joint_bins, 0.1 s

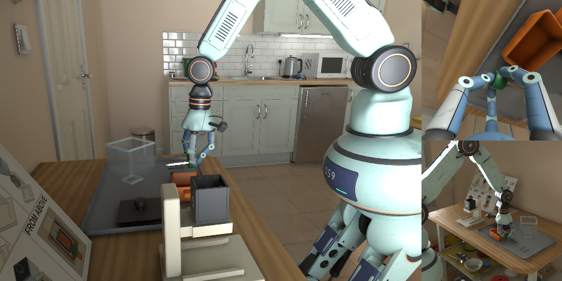R joints 13 32 110 4 29 -19, 452 -108 68, 4 0 -100, 100 4 4, 20, tips 0 -3 145, 22 12 146, -24 13 146. Torso joints 282. Base. Camera 598 689 361, -22 -93 -28, -97 22 1

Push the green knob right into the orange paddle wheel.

120 122 134 125 128 139 9 128 128 128 128 128 128 128 128 128 128 128 128 128
